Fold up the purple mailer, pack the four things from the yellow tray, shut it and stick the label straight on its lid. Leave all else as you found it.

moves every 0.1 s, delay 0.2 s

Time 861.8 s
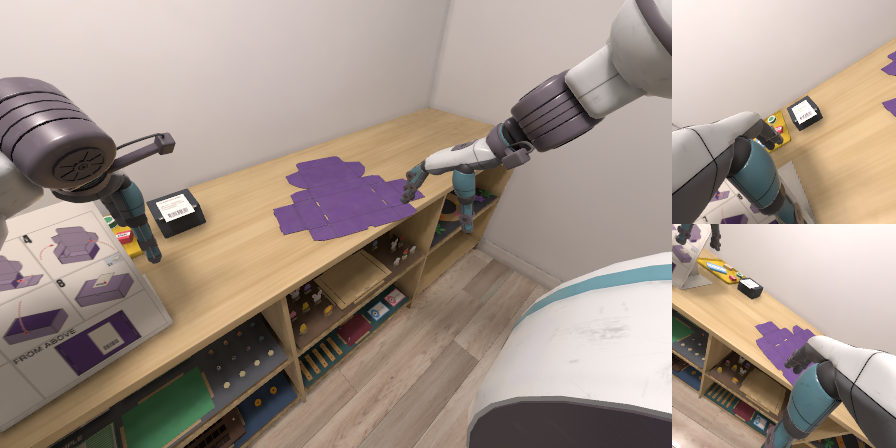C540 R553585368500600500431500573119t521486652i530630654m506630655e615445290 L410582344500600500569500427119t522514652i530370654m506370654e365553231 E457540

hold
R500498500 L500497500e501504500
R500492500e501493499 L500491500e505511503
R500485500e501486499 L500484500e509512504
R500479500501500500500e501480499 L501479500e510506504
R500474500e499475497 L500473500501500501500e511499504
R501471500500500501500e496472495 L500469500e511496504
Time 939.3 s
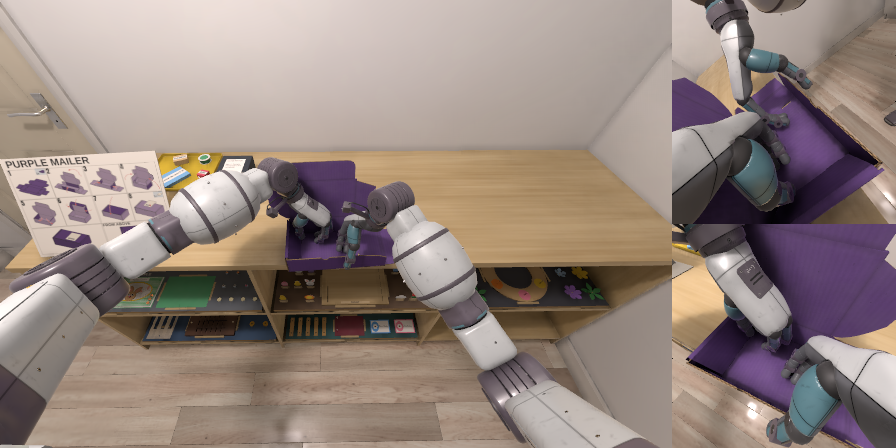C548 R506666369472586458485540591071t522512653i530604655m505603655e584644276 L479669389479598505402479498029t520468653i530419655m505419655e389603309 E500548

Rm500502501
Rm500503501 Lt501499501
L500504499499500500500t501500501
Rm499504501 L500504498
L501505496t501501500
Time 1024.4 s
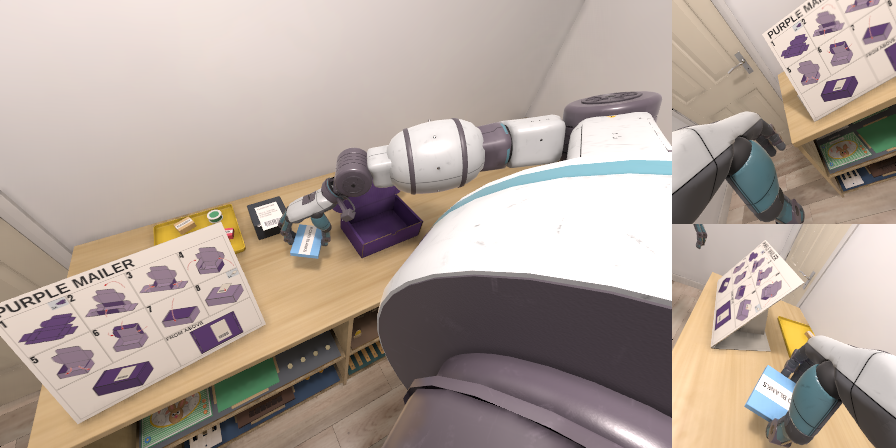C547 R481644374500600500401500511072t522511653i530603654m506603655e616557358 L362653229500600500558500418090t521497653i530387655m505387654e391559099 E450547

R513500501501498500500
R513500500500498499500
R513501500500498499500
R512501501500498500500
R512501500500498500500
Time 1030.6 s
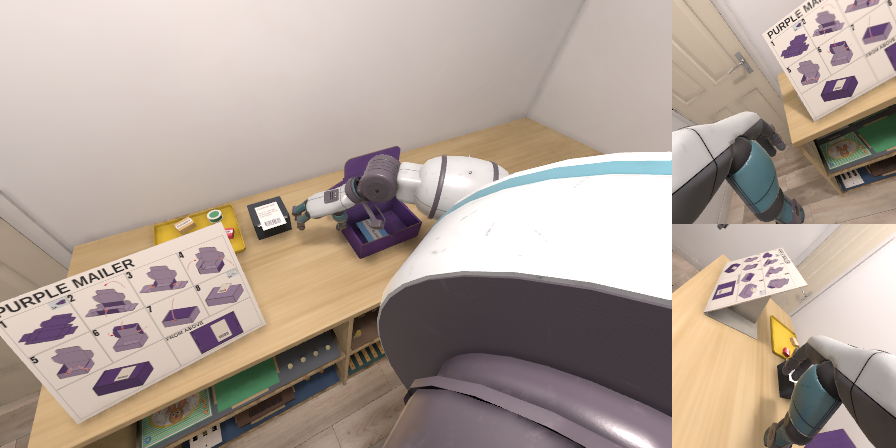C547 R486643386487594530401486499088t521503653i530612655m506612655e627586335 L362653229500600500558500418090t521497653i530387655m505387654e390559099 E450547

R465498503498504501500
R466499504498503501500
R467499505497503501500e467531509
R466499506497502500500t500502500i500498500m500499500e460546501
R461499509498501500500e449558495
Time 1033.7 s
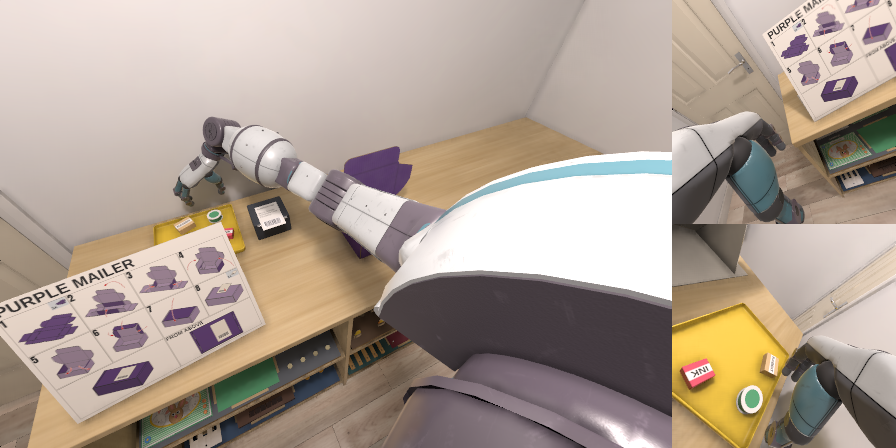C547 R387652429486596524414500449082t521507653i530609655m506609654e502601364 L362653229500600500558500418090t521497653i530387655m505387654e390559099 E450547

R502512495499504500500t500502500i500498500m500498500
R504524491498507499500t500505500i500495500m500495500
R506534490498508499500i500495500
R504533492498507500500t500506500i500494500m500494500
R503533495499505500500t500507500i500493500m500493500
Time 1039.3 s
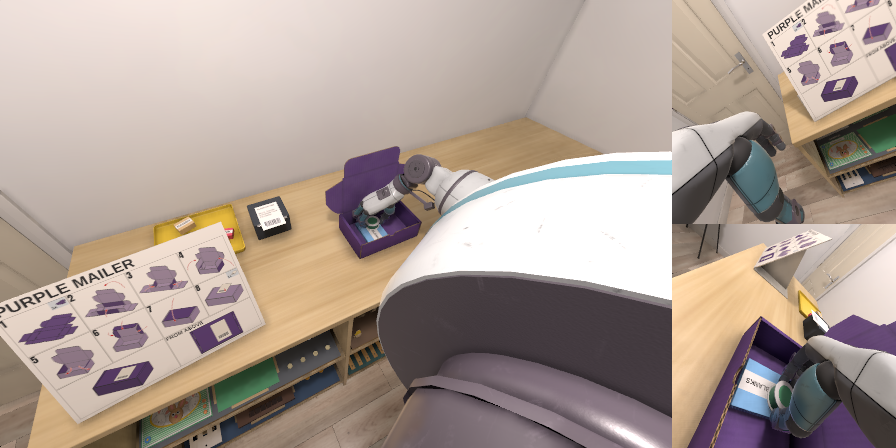C547 R531668414496597524402500482039t522527653i529586654m506587654e621612318 L362653229500600500558500418090t521497653i530387655m505387654e391559099 E450547

Rt500499500m500501500
Ri500501500
Rt500499500i500501500m500502500
Rt500496500i500505500m500505500
Rt500493500i500509500m500509500
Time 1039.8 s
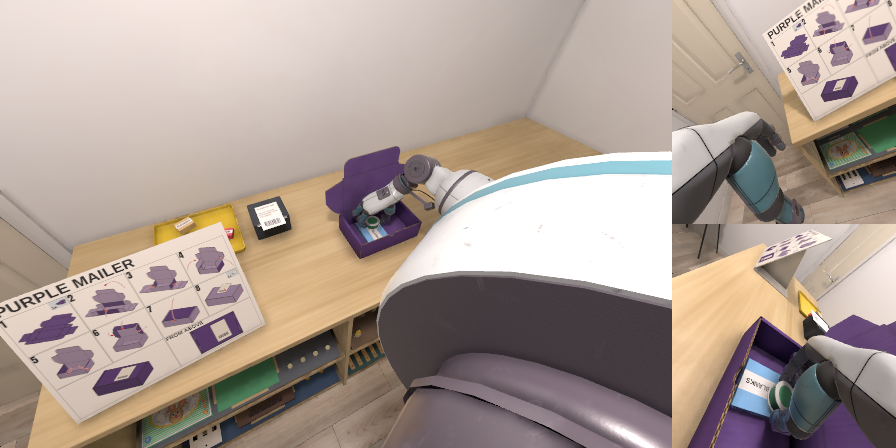C547 R531668414496597524402500482043t522525653i530588655m506588654e621612318 L362653229500600500558500418090t521497653i530387655m505387654e391559099 E450547

Rt500490500i500511500m500511500
Rt500493500
hold
hold
hold
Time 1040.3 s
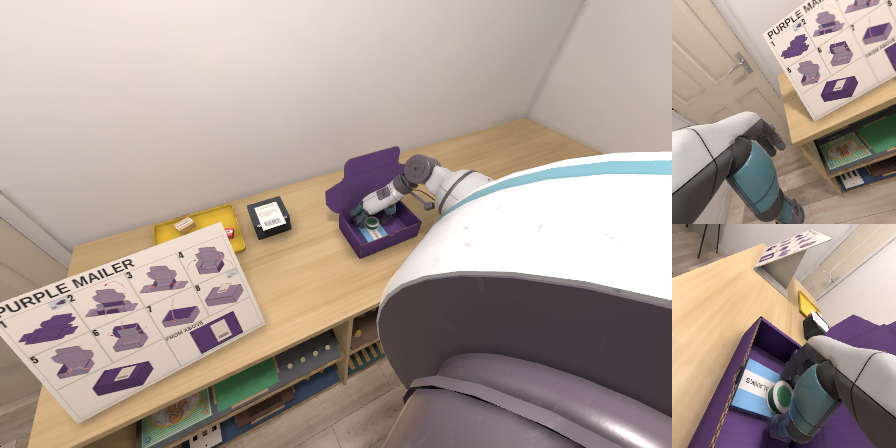C547 R531668414496597524402500482063t522516653i530599655m505600655e621612318 L362653229500600500558500418090t521497653i530387655m505387654e391559099 E450547

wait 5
R501495499
R502484497
R502470495
R501459492
R493458486500503502500
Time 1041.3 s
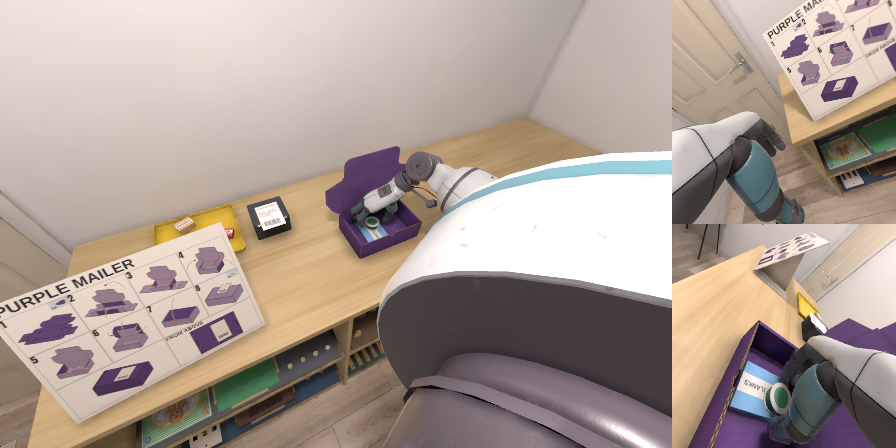C547 R531661412496597524402500482065t522515653i530600655m505601654e623610318 L362653229500600500558500418090t521497653i530387655m505387654e391559099 E450547

R476465477500507504500
R459477469499510505500
R448487464499512506500
R442494463499513507500
R439496464499512507500
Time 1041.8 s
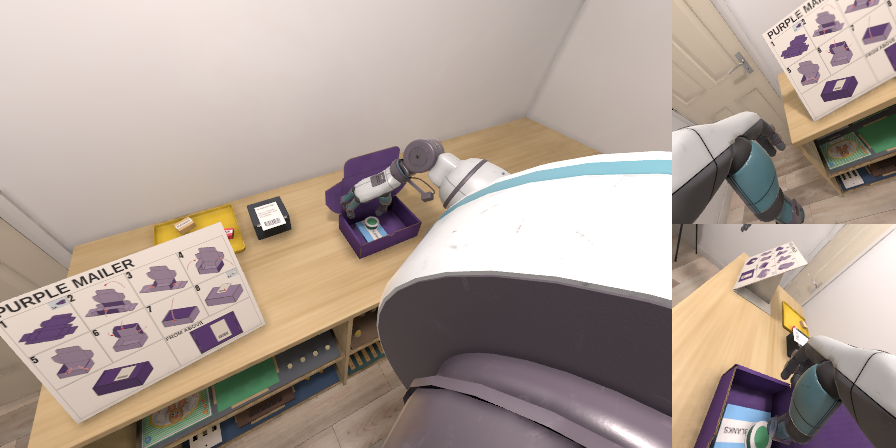C547 R519646402494597524400495493065t522515653i530600655m505601654e625610315 L362653229500600500558500418090t521497653i530387655m505387654e390559099 E450547

R437495471498510505500e472525507
R434495480496507503500e462523523
R433495490495504501500e458514537
R438496499494500500500e461499548
R443496505494498499500
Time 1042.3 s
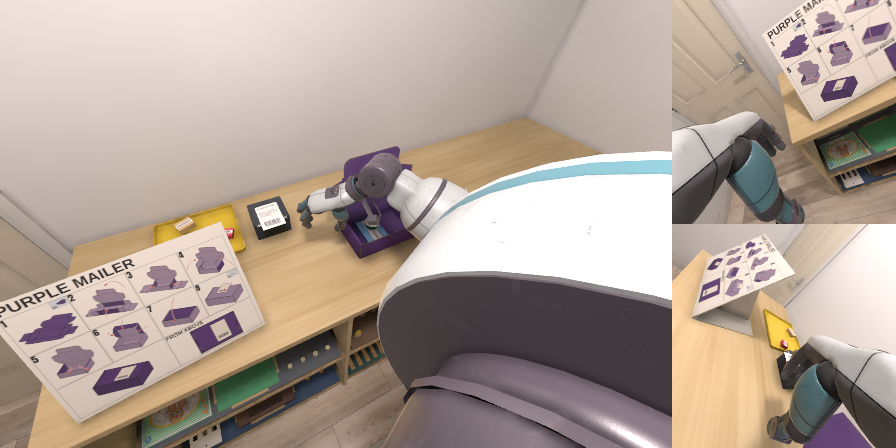C547 R486643387491597521401488512065t522515653i530600655m505601654e612622317 L362653229500600500558500418090t521497653i530387655m505387654e390559100 E450547

R446499507495496498500
R446498508496495498500
R445499510496494498500t500499500i500502500m500502500e443506531
R441501512498492499500t500495500i500506500m500505500e438507526
R438503513500490499500t500492500i500509500m500508500e435505523
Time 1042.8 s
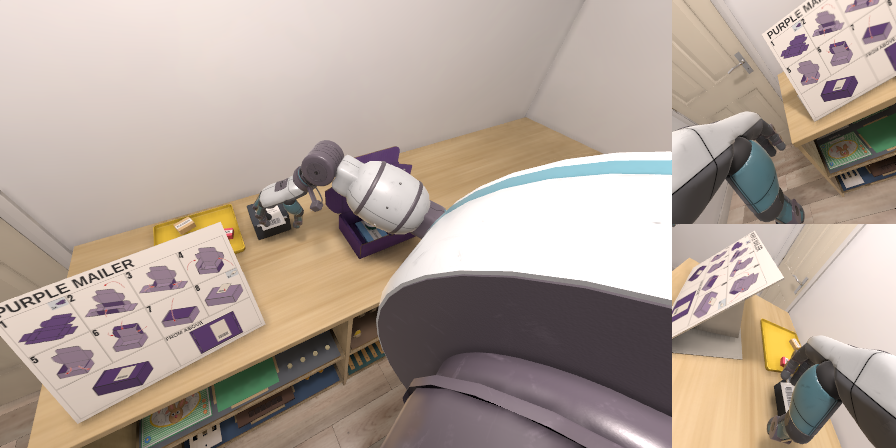C547 R454642390495599511400495507066t522515653i530601655m505601654e582622344 L362653229500600500558500418090t521497653i530387655m505387654e390560099 E450547

R436504516502487500500t500489500i500510500m500510500e434502521
R434507517504485501500i500508500m500508500e433499518
R433509518506483501500i500504500e433496514
R433508520507482502500e433492512
R434510520507482502500e433489509
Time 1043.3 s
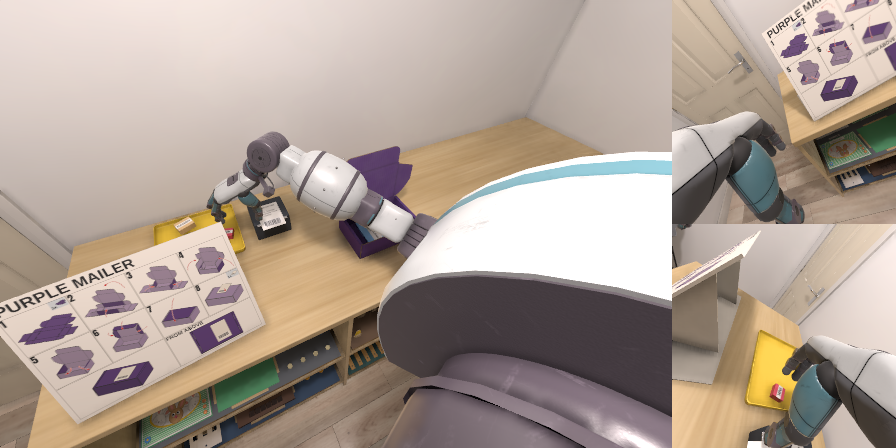C547 R420645398494599514402496483089t522503653i530613655m505613655e546623355 L362653229500600500558500418090t521497653i530387655m505387654e391559099 E450547

R435511520507481502500e432486507
R434509520508481502500e429480504
R435510519508482502500
R441509517507484502500
R450509515506486502500
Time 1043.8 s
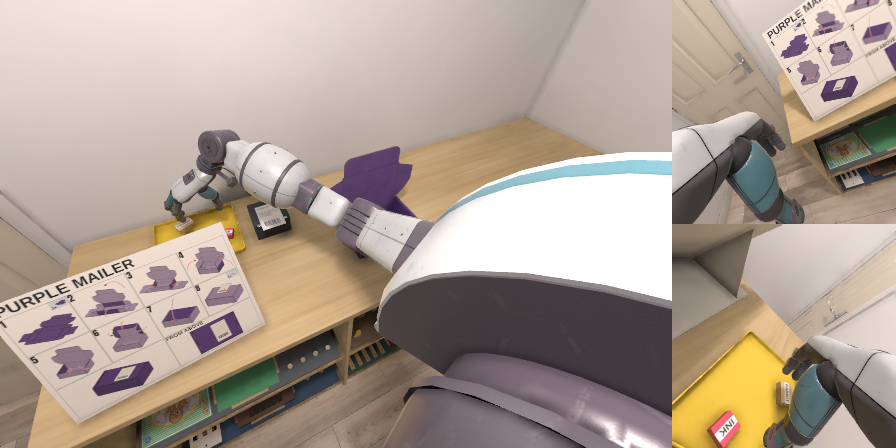C547 R385650408485597522413498451090t522503653i530613655m505613654e509613358 L362653229500600500558500418090t521497653i530387655m505387654e391559099 E450547

R464507511505490501500
R477504507503493501500
R490503504
R497501502501499501500
hold
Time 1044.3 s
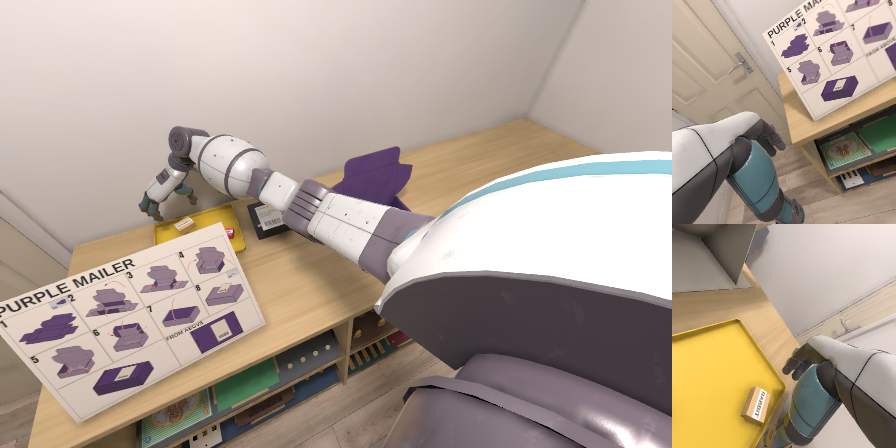C547 R368652413480595524423500437090t522503653i530613655m505613654e488602357 L362653229500600500558500418090t521497653i530387655m505387654e391559099 E450547

hold
R500513501t500503500i500499500m500498500
R500526501t500506500i500495500m500495500
R500535500500499500500
R499533500t499506500i500495500m500494500
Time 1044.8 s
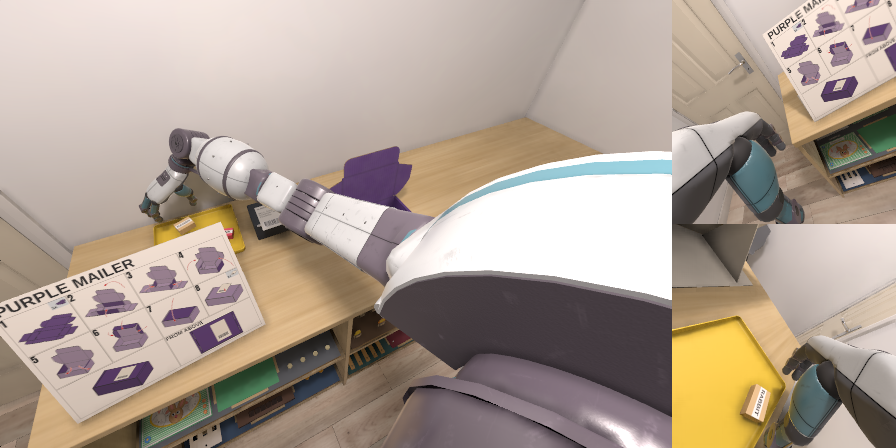C547 R367656414479595525423500436088t522504653i530613655m505613655e486601357 L362653229500600500558500418090t521497653i530387655m505387654e390559099 E450547

R499530500t499508500i500493500m500493500
R500526500501500500500t500510500i500491500m500491500
R500516500t500511500i500489500m500489500
Rt500510500i500489500m500489500
Rt500509500i500489500m500489500
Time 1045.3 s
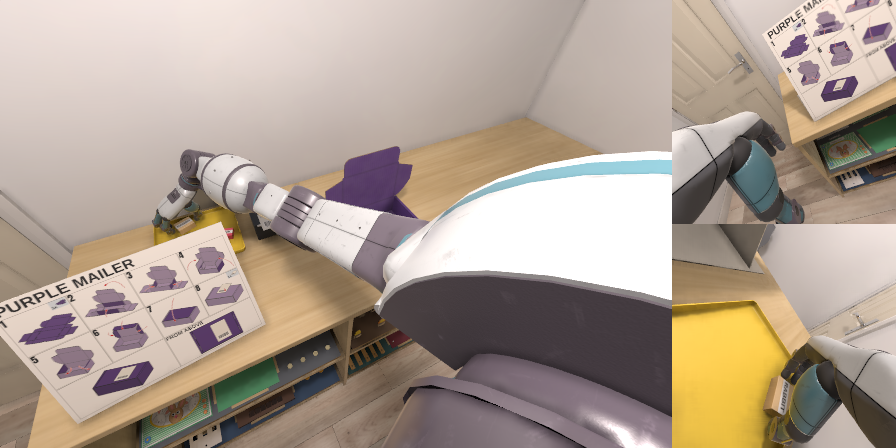C547 R367671414479595525423500436065t521516653i530601655m505601655e482603353 L362653229500600500558500418090t521497653i530387655m505387654e391559099 E450547

Rt500497500i500488500m501500500
Rt500501500i501500500m501499499
Rt500508499i500499499m500497499
Rt501516498i500497499m500495499
Ri500494499
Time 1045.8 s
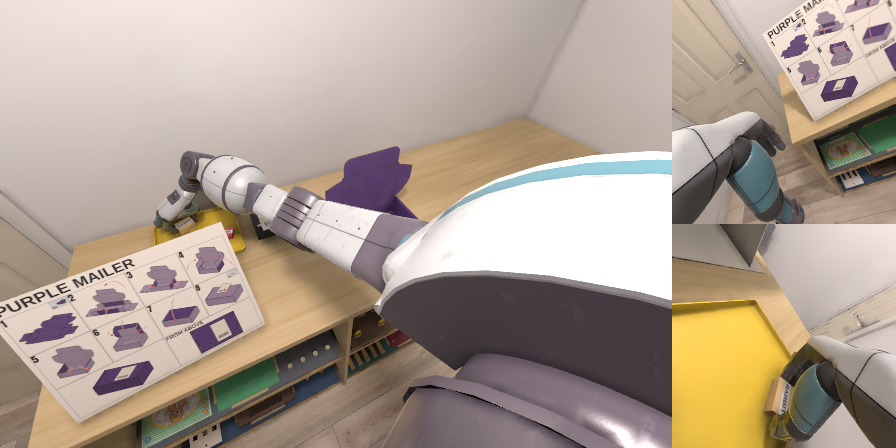C547 R367672414479594525423500436054t521519653i529593655m506595655e482603353 L362653229500600500558500418090t521497653i530387655m505387654e390559099 E450547

Rt501515498i500491499m500492499
hold
R500500500
R501490501t500514498
R501477501
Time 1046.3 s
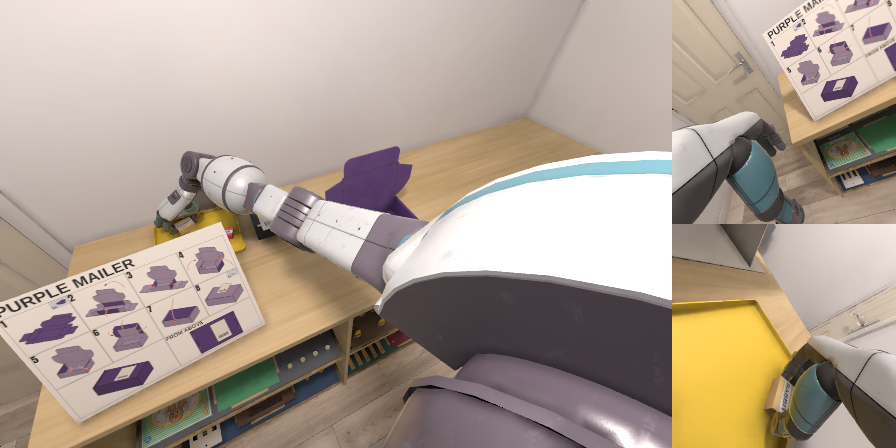C547 R367671414479594525423500436052t522521653i529592655m505594655e482603353 L362653229500600500558500418090t521497653i530387655m505387654e390559099 E450547

R500459500
R503450498
R517450495498504499500
R534458490496507499500e547515514
R552475485495511499500
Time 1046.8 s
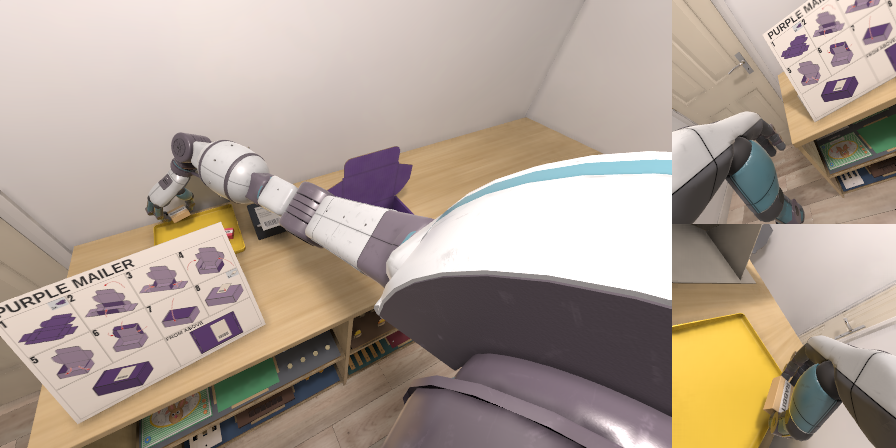C547 R368654413479594526423500436052t522521653i529592655m505594655e487603356 L362653229500600500558500418090t521497653i530387655m505387654e391559099 E450547

R563488482494513499500
R568496481493514499500
R569496480493515499500
R568498479493515499500
R568499480493515498500
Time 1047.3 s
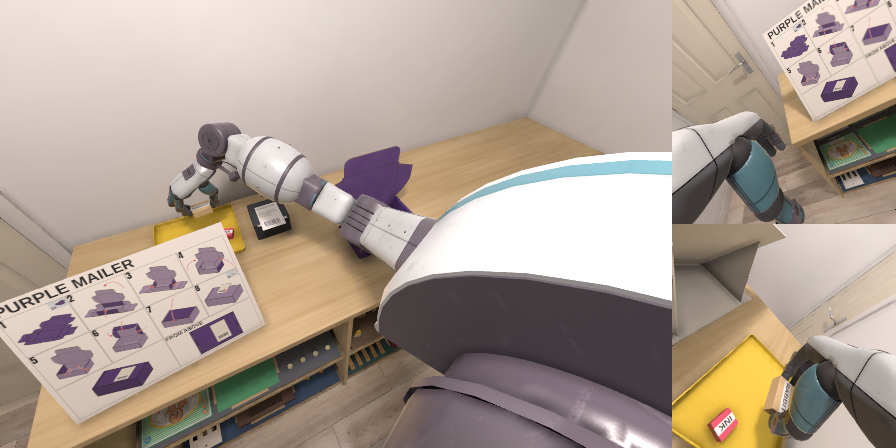C547 R401643403487597521409497458052t522521653i529592655m505594655e527617359 L362652229500600500558500418090t521497653i530387655m505387654e390559099 E450547

R569499481493514498500
R569499482493513498500
R569500483492512497500
R569501484491509496500e564493486
R570502487490506495500t499514498m501493498e561489486
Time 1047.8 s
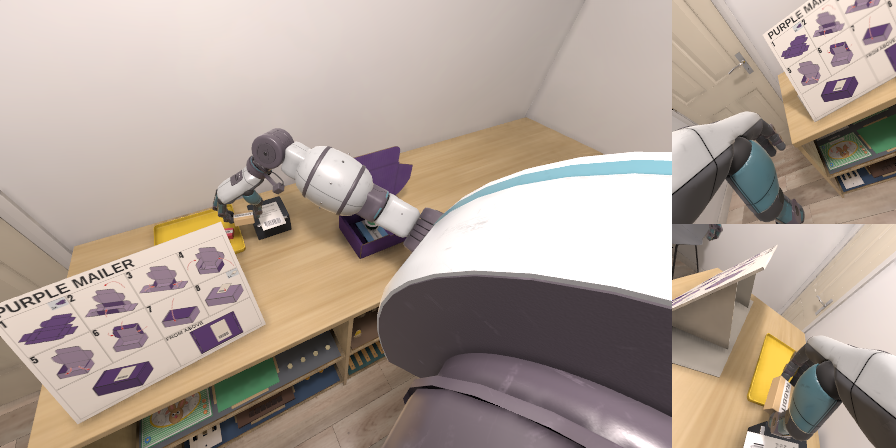C547 R437642393494599512402496482052t522521653i529592655m505594655e565620354 L362653229500600500558500418090t521497653i530387655m505387654e390559099 E450547

R570503489489503495500e558484487
R571504492488500494500e555480488
R571504495488498494500
R571506498490497495500
R570506501495496496500e544486477
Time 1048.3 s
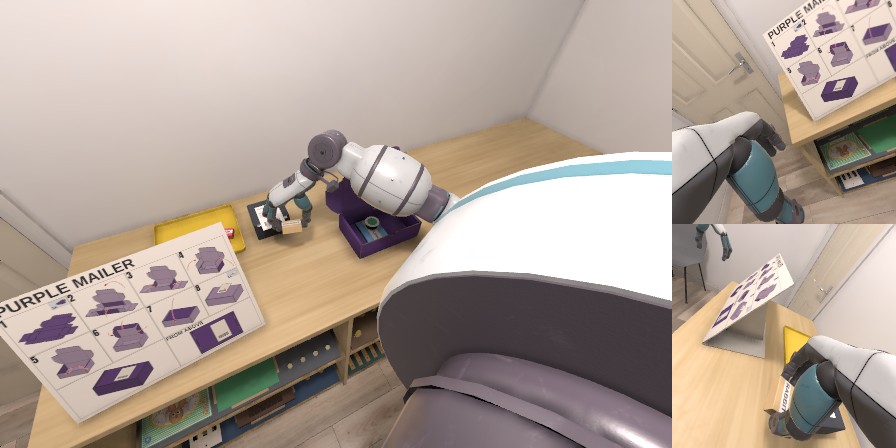C547 R470643387501600497401501487052t522521653i529592655m506594655e590614348 L362653229500600501558500418090t521497653i530387655m505387654e390559099 E450547

R568505505502497498500e538499466
R566505510508497501500e536504459
R565506514515497503500e535507452
R565507518520498504500
R563510519521498505500
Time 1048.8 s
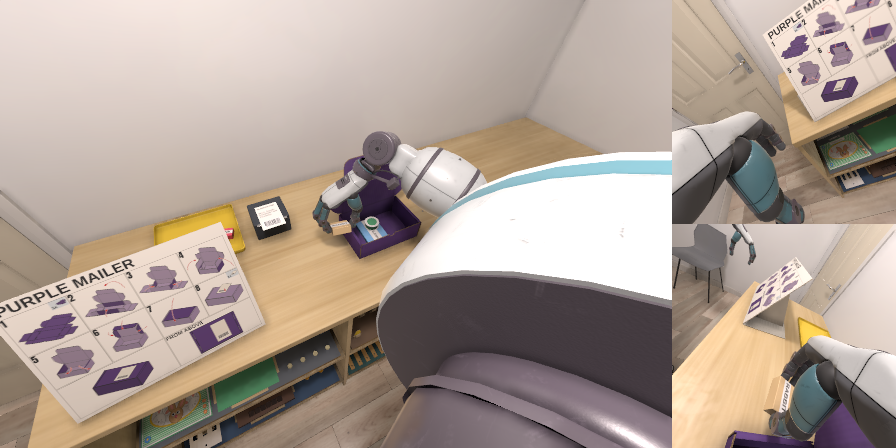C547 R505645389502600499402502481052t521521653i529592655m506594655e612610332 L362653229500600501558500418090t521497653i530387655m505387654e391559099 E450547

R558513519520498505500
R542524514515498503500
R524534509509499501500
R510538505
R504535502
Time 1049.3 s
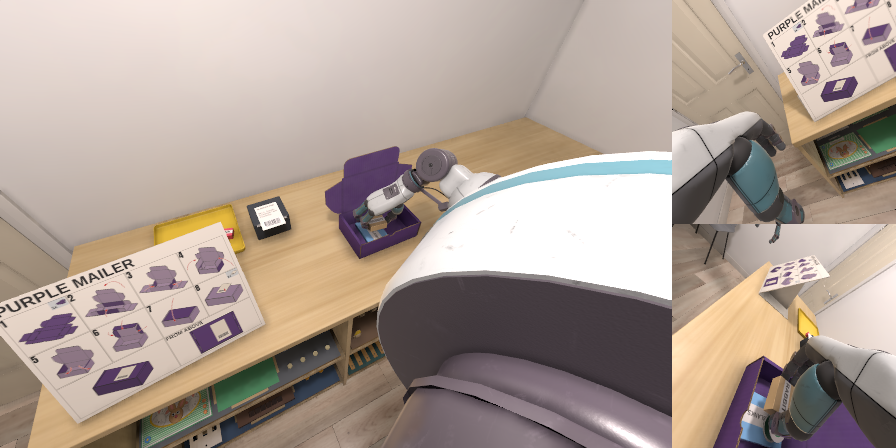C547 R532653399492595530403499477052t521521653i529592655m506594655e624617305 L362653229500600500558500418090t521497653i530387655m505387654e390559100 E450547

R501528500
R501521500
R500511500
R500504500
hold
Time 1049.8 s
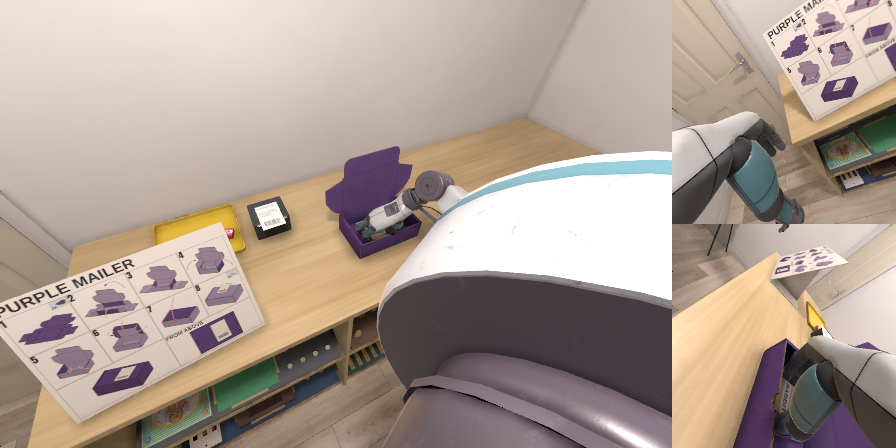C547 R533668399493595531403500477052t521521653i529592655m506594655e623621299 L362653229500600500558500418090t521497653i530387655m505387654e390559099 E450547

hold
Rt499511499i500494499m500494499
Rt500504500i500498500m500498500
Rt500500499i500501500m500501500
R500501500t501500500
Rt500499500i500501500m500501500
Ri500501500m500501500
Rt500498500i500503500m500503500
Rt500495500i500508500m500506500
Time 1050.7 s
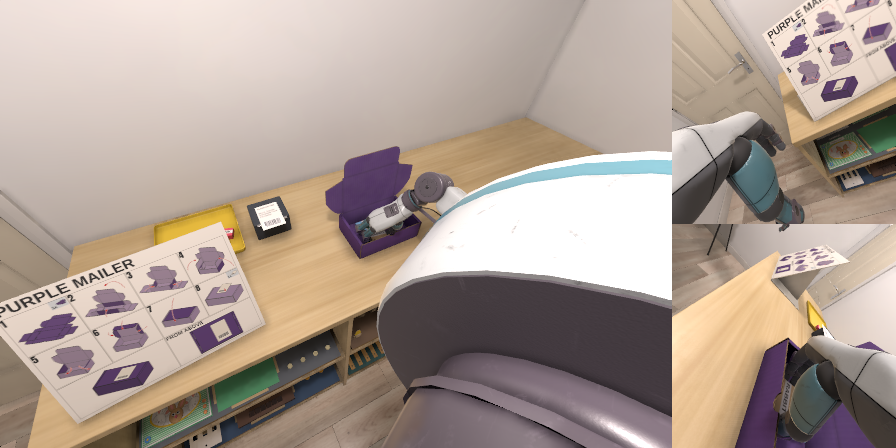C547 R533668399493595532403500477056t521518653i529594655m506596655e622621299 L362653229500600500558500418090t521497653i530387655m505387654e391559099 E450547

Rt500493500i500509500m500507500
Rt500495500
Rt500498500
hold
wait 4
R500499500
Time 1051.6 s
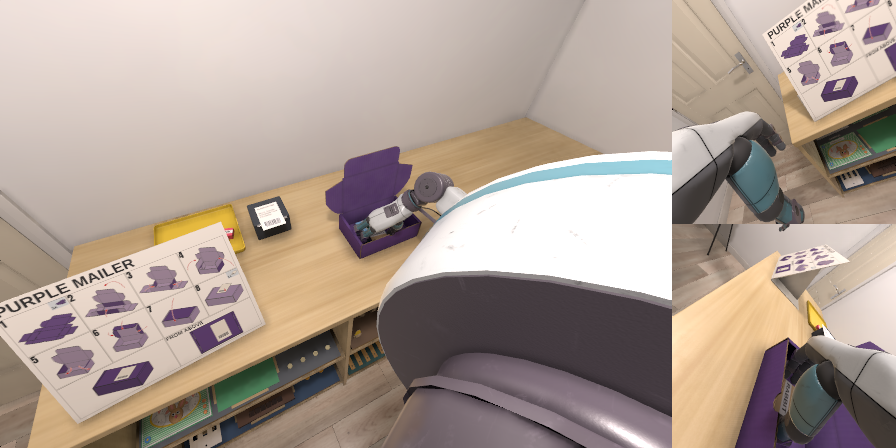C547 R533668399493595532403500477071t521512653i529603655m506603655e622621299 L362653229500600500558500418090t521497653i530387655m505387654e391559099 E450547

R500489500
R500477500
R498464499
R495457498499501500500
R479461492496505500500
R460471486492509501500e490501520
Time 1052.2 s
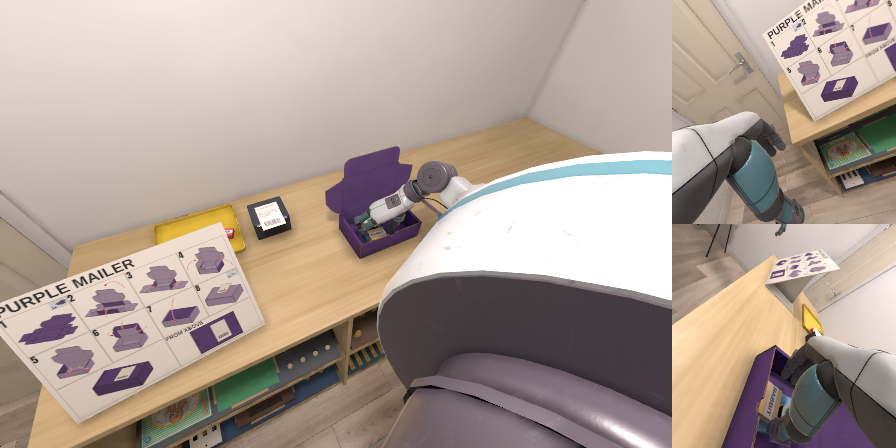C547 R532654399493595532402500478071t521512653i529603655m506603655e625618302 L362653229500600500558500418090t521497653i530387655m505387654e390559099 E450547

R445482482489512501500e482507525
R437490480488513501500e477509528
R434494482488514501500e472511530
R432494487489516502500e464514532
R431495496491517502500e456517533
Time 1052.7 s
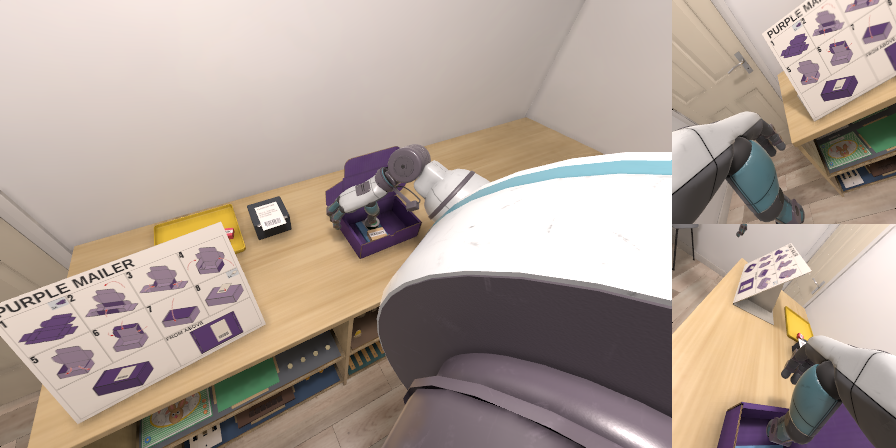C547 R509645390497599517400498497071t521512653i529603655m506603655e619619312 L362653229500600500558500418090t521497653i530387655m505387654e391559099 E450547

R431495506493518502500e449518534
R432494516496519502500e442517533
R433495521497519501500e436518529
R433495523498520501500e430518524
R433498523497521502500t500499500i500501500m500501500e427518518
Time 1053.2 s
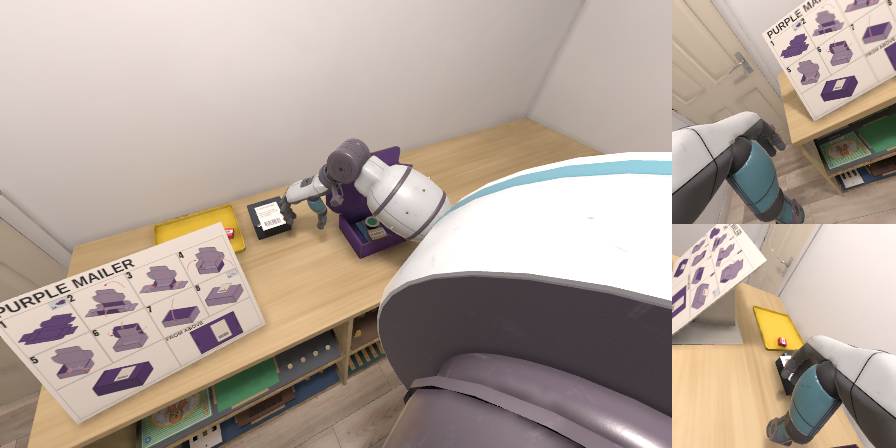C547 R473643391500600504405499530071t521512653i529603655m506603655e595627331 L362653229500600500558500418090t521497653i530387655m505387654e391559099 E450547

R433503521497523503500i500502500e425518510
R433507519497524504500m500501500e424518501
R433512516496526505500
R435517512495528507500
R442520508495527507500
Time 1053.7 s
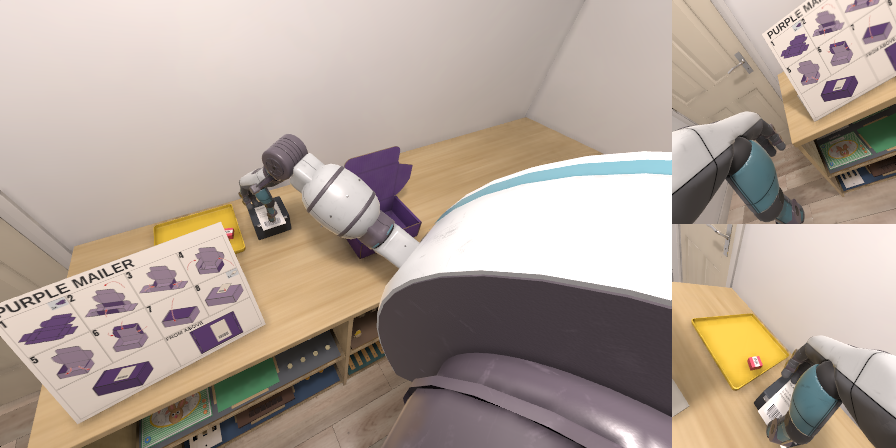C547 R435644403495600496428499570073t521512653i529605655m506604655e548637338 L362653229500600500558500418090t521497653i530387655m505387654e391559099 E450547

R450519506496524506500
R463515505498518505500
R475511503499512504500
R487507501500506502500
hold
